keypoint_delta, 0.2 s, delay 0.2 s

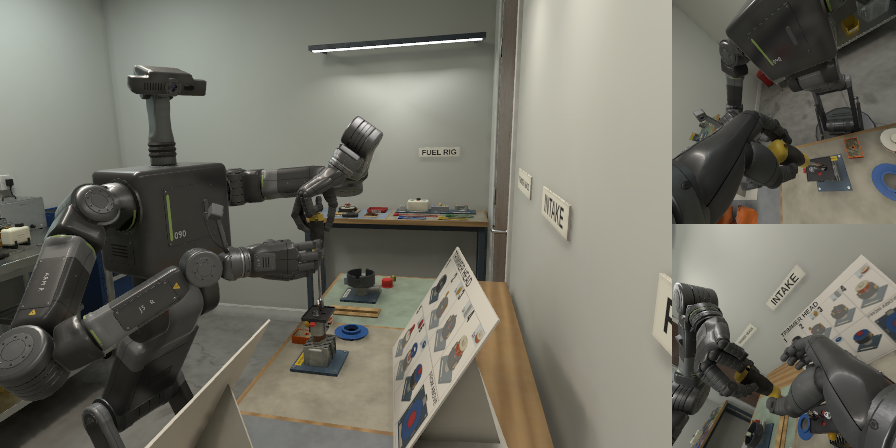R -80 238 950, 42 5 91, 91 0 -42, 61, tips 15 9 125, 21 84 125, 4 85 125, -12 85 121, -27 87 109. L -50 214 1021, 0 100 0, 100 0 6, 30, tips 15 -23 124, 24 -68 126, 6 -69 125, -10 -42 56, -22 -42 51. Base. Camera 1420, -1 20 98, 100 3 0

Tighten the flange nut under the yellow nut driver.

R501500500504501498495501502t500500500i500501500m500500500r500500500l500500500 L501501500489500542511500461t500504500i500495500m500495500r500501506l500501504 B500500500
